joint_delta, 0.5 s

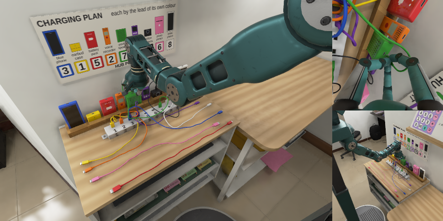R joints -3 37 67 1 -108 3, 655 34 120, 59 2 -81, 81 0 59, 1, tips 0 0 145, 11 6 151, -11 7 151. Torso joints 752. Base. Camera 10 283 592, 61 -42 -67, -55 -83 1

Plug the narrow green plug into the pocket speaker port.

R500498485500517500521t500512492i470482475m531483475 B500500500
